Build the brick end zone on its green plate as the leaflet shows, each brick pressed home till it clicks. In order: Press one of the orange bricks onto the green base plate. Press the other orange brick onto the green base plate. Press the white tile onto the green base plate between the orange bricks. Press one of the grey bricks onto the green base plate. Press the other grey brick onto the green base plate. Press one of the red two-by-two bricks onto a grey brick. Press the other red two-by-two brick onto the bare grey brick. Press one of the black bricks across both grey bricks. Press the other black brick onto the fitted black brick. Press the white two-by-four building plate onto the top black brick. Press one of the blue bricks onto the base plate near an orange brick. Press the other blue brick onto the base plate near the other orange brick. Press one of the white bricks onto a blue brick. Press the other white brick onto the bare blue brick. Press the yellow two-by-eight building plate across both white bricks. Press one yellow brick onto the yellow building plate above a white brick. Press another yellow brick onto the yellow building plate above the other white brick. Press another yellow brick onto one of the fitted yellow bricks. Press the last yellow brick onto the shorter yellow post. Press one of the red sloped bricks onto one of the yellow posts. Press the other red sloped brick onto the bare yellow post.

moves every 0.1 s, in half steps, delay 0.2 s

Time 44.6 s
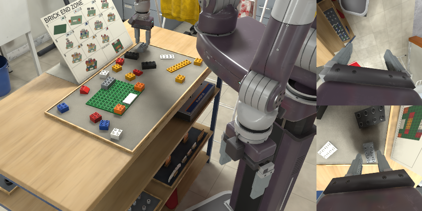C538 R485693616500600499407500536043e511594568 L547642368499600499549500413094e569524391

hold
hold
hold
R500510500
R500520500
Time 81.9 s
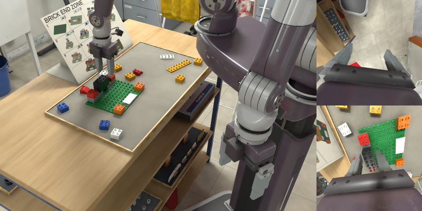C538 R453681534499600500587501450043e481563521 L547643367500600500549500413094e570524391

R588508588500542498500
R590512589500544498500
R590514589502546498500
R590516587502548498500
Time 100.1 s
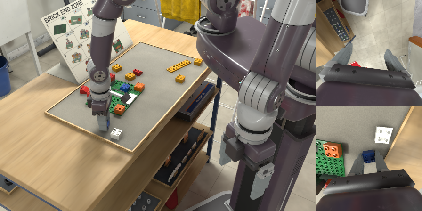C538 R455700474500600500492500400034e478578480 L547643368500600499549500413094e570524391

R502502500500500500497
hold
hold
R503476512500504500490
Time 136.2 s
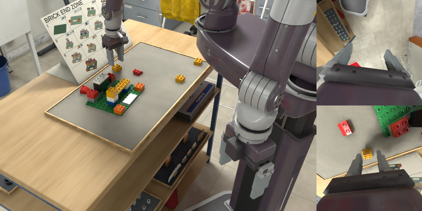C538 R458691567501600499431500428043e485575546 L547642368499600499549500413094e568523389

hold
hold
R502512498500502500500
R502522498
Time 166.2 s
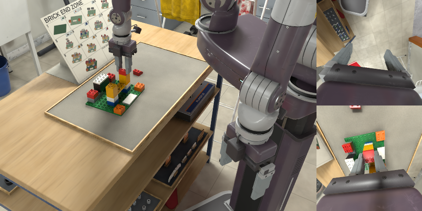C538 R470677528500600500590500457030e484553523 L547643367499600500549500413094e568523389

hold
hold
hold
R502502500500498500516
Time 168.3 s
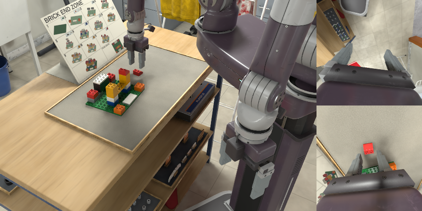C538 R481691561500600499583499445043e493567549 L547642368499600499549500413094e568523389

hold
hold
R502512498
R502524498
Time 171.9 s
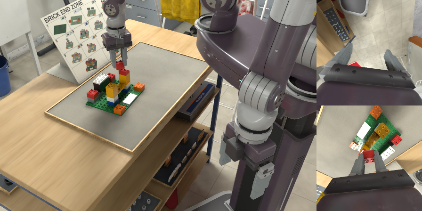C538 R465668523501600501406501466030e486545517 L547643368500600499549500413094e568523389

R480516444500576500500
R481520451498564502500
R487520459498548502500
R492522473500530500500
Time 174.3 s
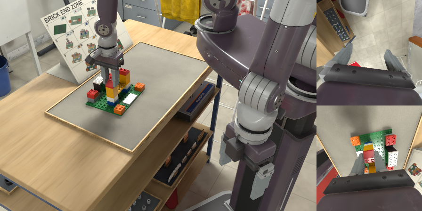C538 R459677507500600500409500542030e479554505 L547643368500600499549500413094e568523389

R502500500500500498516
hold
hold
R500502500
hold
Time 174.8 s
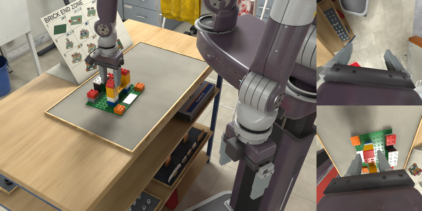C538 R459677507501600500409500542046e479554505 L547642368500600499549500413094e568523389

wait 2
R504472504e506474502
R509446511498500502540 Le500500500
R531440538498500502540
R557446566500500500536
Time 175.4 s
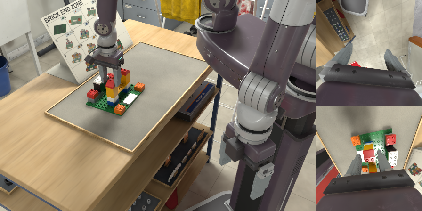C538 R459674507501600500409500542046e480552505 L547642368500600499549500413094e568523389

R568454583e546450559
R572464587e544458565 Le502500502
R572472587
R574476589
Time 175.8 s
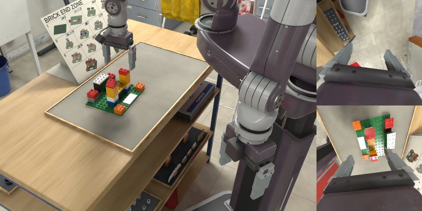C538 R469662519499600500409499542094e490540514 L547642368499600499549500413094e568523389

R576480592
R576488588
R567496577
R554502564
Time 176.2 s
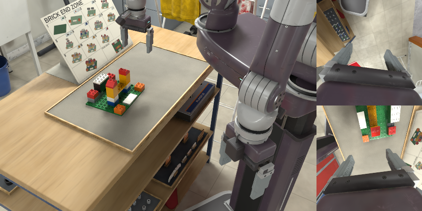C538 R485656539499600499409499542094e501533529 L547643368500600500549500413094e568523389

R537508545
R522510528
R511508513
hold
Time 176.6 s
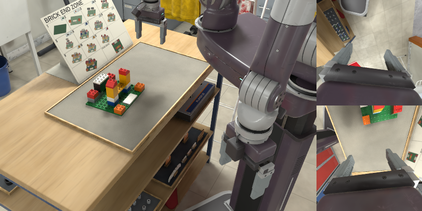C538 R496656553499600499409500542094e510533539 L547642368499600499549500413094e568523389

hold
hold
R502502500
hold
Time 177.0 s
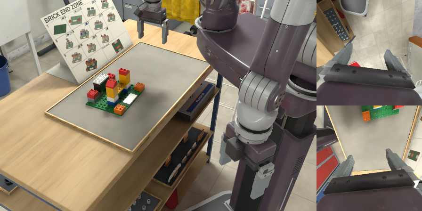C538 R498657555500600500409500542094e510534540 L547642368499600499549500413094e568523389

hold
hold
hold
hold
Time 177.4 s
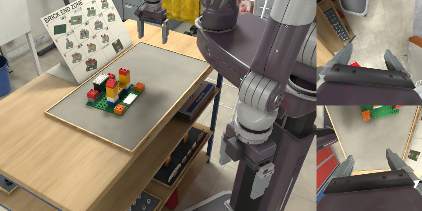C538 R498657555500600500409500542094e510534540 L547642368499600499549500413094e568523389

hold
hold
hold
hold
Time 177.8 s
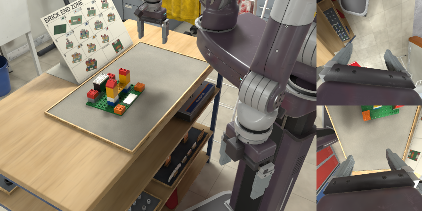C538 R498657555500600500409500542094e510534540 L547642368499600499549500413094e568523389

done
